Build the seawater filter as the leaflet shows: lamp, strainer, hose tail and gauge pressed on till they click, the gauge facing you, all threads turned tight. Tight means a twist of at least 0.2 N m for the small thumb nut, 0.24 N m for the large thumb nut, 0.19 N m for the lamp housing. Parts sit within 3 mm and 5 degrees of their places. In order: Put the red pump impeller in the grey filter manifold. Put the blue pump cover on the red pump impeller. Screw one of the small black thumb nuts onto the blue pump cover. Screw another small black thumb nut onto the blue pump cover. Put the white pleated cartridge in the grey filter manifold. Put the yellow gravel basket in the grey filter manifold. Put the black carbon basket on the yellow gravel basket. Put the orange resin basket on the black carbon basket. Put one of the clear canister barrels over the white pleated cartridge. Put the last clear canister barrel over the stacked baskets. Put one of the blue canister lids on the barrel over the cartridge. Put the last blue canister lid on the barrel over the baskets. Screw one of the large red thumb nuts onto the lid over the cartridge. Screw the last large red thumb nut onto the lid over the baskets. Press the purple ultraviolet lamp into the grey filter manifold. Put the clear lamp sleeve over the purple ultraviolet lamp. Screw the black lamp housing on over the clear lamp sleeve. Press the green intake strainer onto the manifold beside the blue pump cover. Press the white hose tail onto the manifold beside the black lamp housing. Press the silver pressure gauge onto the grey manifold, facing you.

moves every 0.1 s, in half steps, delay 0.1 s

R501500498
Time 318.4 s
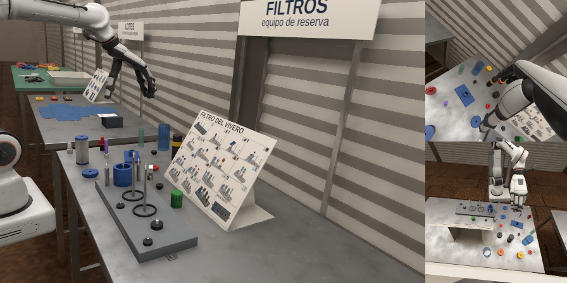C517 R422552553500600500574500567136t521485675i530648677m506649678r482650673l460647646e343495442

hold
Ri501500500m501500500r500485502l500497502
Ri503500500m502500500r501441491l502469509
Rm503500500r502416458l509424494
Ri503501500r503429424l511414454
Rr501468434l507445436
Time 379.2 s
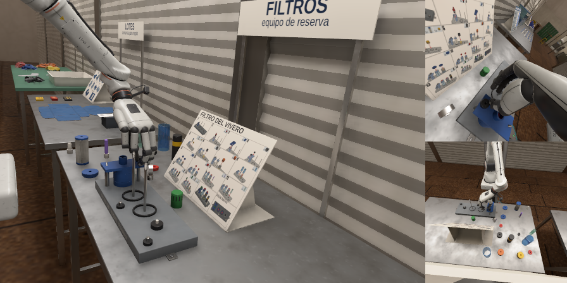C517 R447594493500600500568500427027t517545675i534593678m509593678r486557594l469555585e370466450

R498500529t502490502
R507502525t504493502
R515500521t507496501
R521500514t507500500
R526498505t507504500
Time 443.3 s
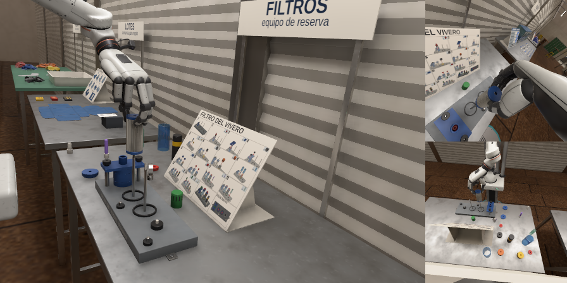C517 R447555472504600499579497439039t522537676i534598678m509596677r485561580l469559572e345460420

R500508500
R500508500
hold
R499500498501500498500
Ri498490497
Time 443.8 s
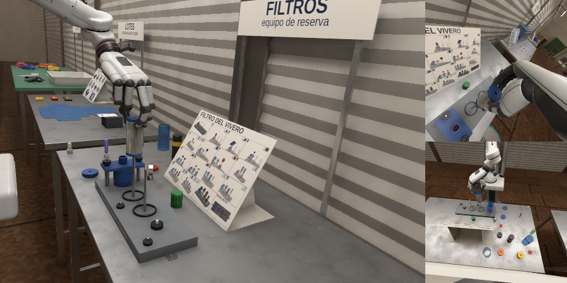C517 R447557472504600499579497439039t522537676i534598678m509596677r485561580l469559572e345460421

hold
hold
R501520498
R501542498
R501560498
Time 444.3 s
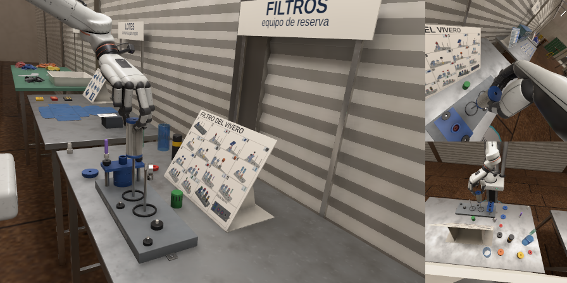C517 R447560472504600499579496439039t522537676i533598678m509596677r485561580l469559572e345460421

R501564498
R499566498
R499566498
R500566500
R501566498
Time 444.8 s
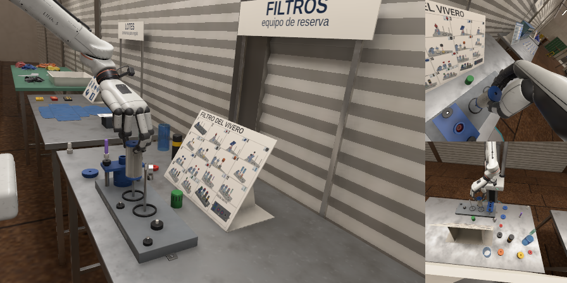C517 R447578472504600499579497439039t522537676i533598678m509596677r485561580l469559572e351460427

R499558498
R499548498500500500500
R500536500
R499526498
R499512498
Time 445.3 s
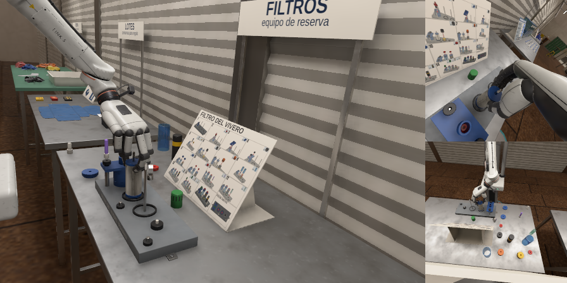C517 R447592472503600499579497439039t522537676i533598678m509596677r485561580l469559572e359461434

hold
Rt501516497
hold
Rt500512497i499492498m500494498
Rt500505499i500498500m500498500
Rt500500499i500501500m500501500
Rt500499500i500502500m500502500
Rt500499500i500502500m500502500
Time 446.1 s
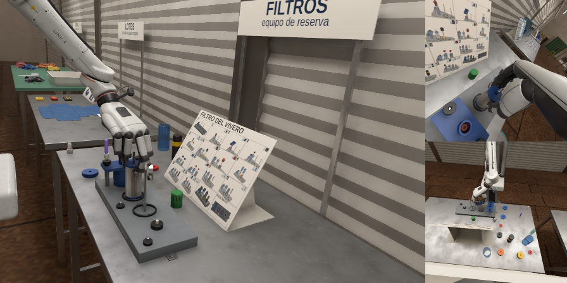C517 R447592472504600499579497439041t522535676i534599678m509597678r485561580l469559572e359461434

Rt500498500i500502500m500502500
Rt500494500i500506500m500507500r500499502l500499502
Rt500492500i500508500m500508500r500498506
Ri500505500m500507500r500498505l501497507
Rr500498509l501499504
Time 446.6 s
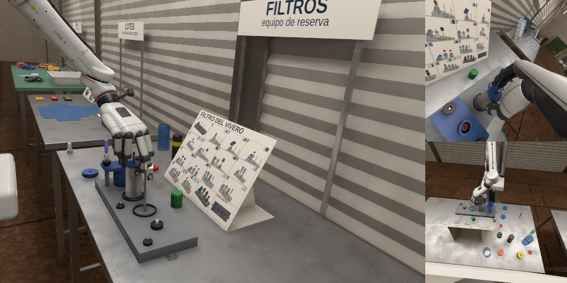C517 R447593472504600499579497439056t522528676i534607678m509605678r485559583l469558574e360461435

Rl502497505
Rr500499507l501498504
Rr500500503l501498504
Rr500500503
Rl500501502
R501496498r500500501
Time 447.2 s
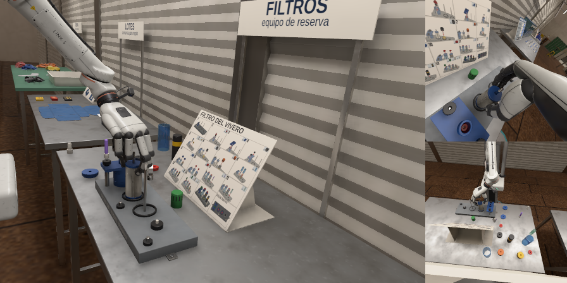C517 R447592472504600499579497439059t522526676i534607678m509607678r486557593l470554583e360461435

R500476500l500501502
R500454500
R499436498
R499430498
R500434500
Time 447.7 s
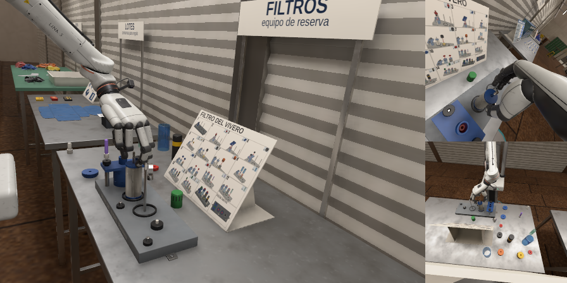C517 R447584472504600499579496439060t522526676i534607678m509607678r486557594l469556585e355460430

R500444500t500497500i500503500m500503500
R501460498
R501472498
R500486500
R500494500
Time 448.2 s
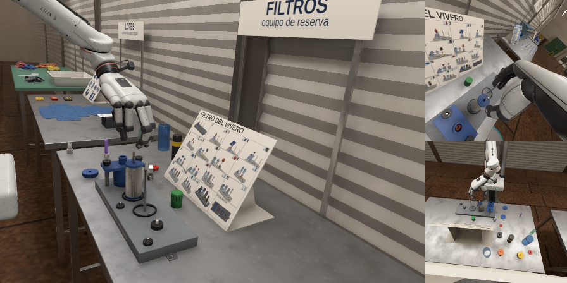C517 R447570472504600499579496439065t522524676i534610678m509610678r486557594l469556585e349460425

hold
hold
B501503500
B505510500
B510522500
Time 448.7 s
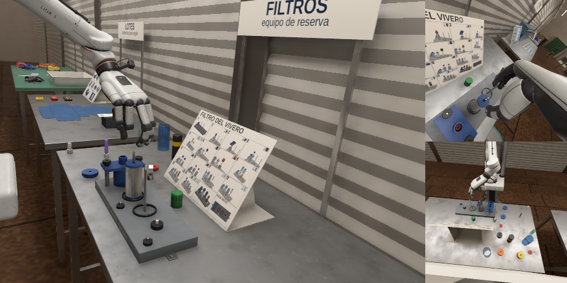C517 R447570472504600499579497439065t522524676i534610678m509610678r486557594l469556585e349460425

B516533500
B520543500
B523550500
R499500502 B526554500
B527556500
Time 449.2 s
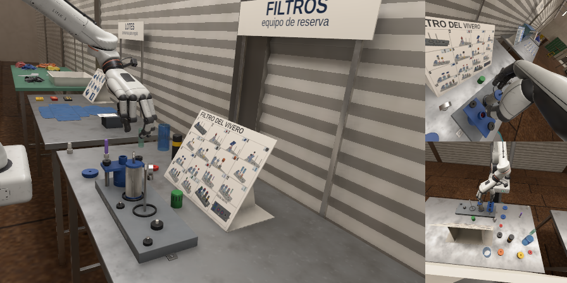C517 R444570496504600499579497439065t522524676i534610678m509610678r486557594l469556585e346460445

B527558500
B526556500
B524551500
B520543500
B516533500
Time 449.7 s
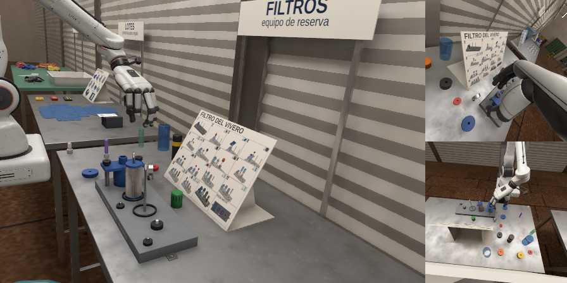C517 R440570529504600499579496439065t522523676i534610678m509610678r486557594l469556585e342460478

B511523500
B506512500
hold
hold
hold
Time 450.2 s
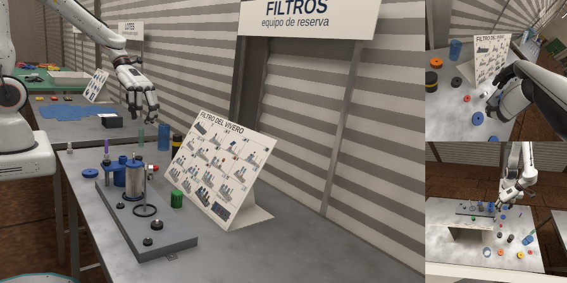C517 R439570537504600499579496439065t522523676i534610678m509610678r486557594l469556585e341460490

hold
R511506520
R524512540
R535520560
R540522572
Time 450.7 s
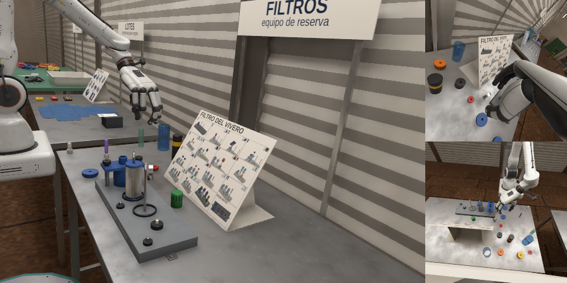C517 R442572543504600499579497439065t522523676i534610678m509610678r486557594l469556585e345460494

R545526582
R547526584502500501500
R547526582
R547526582502498501500
R545526582
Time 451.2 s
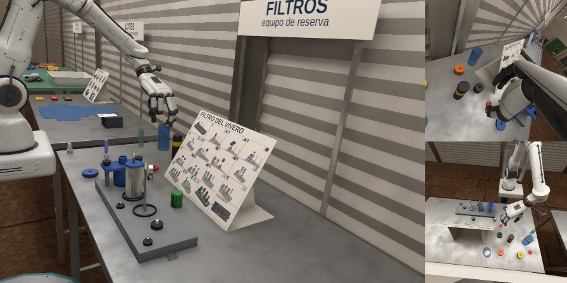C517 R454579565502600498579497439065t522523676i534610678m509610678r486557594l469556585e362466513

R547524584
R547524582504500499500
R547528582504500501500
R546530580
R545532582
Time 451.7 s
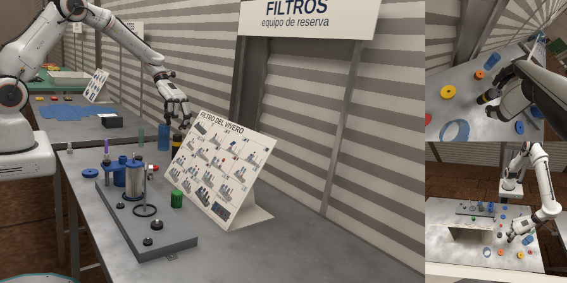C517 R467587589500600498579499439065t522523676i534610678m509610678r486557594l469556585e376479532

R544536579
R543542575504498499500
R540544565
R532546555
R524544540
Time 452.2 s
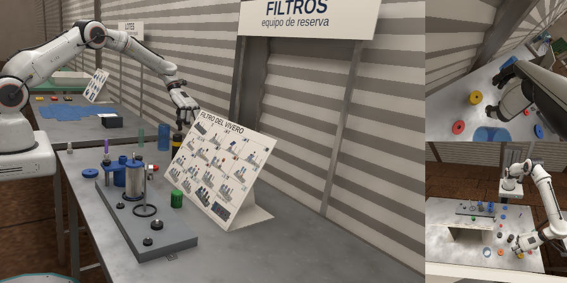C517 R478598609499600499579500439065t522523676i534610678m509610678r486557594l469556585e387500548

R517542528
R511532513
R505524505
R502510501
hold
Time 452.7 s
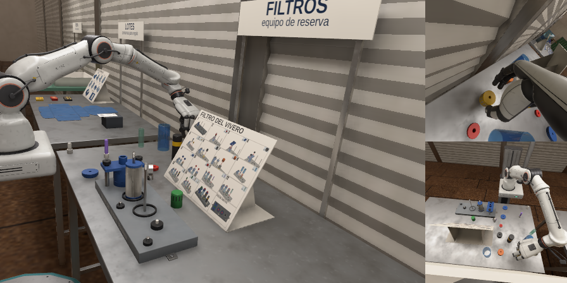C517 R482608615500600500579500439065t522523676i534610678m509610678r486557594l469556585e391513554

hold
hold
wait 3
R499496496
hold
hold
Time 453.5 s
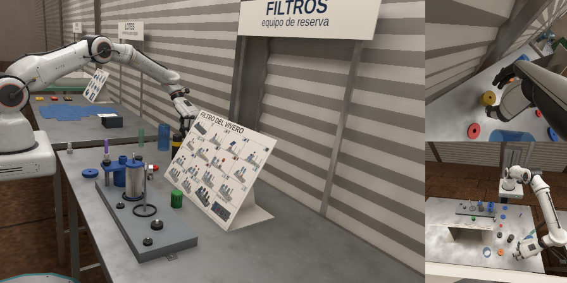C517 R482608615500600500579500439065t522523676i534610678m509610678r486557594l469556585e391513554

hold
R498512493499500502500
R496526491
R496532493
R497530495t500502500i500498500m500498500
R499526498t500504500i500499500m500499500r500500499l501500499
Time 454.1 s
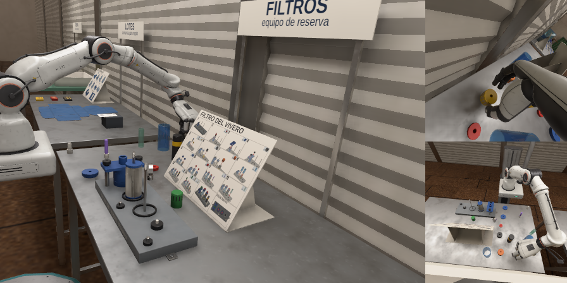C517 R481613614500600500579500439065t522523676i534610678m509610678r486557594l469556585e391514554

R501518498t500509500i500496500m500496500r500501497l501500497
Rt500501500i500499500m500499500r501500500l501500500
Rt500498500r500500501l500500501
Rt499500500i500498500m500498500
Rt500503500i500496500m500496500
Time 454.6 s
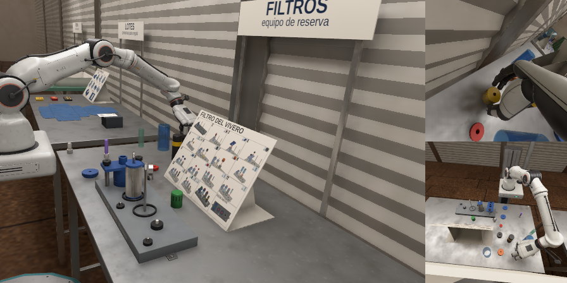C517 R482617614500600500579500439058t522528676i534607678m509607678r486557593l470555584e392516555

R499498498m500496500
Rt500503500i500496500m500496500
Rt500503500i500496500m500496500
Ri500496500m500496500
Rt500503500i500496500m500496500
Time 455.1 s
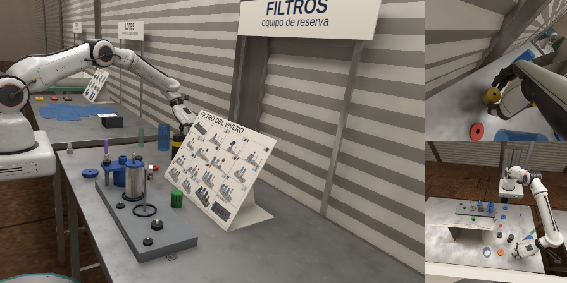C517 R481617614500600500579500439049t521531676i534602678m509601678r486557594l470556585e392516555

Rt500503500i500496500m500496500
Rt500503500i500496500m500496500
Rt500499500i500501500m500496500
Rm500496500
Rt500501500i500499500m500501500
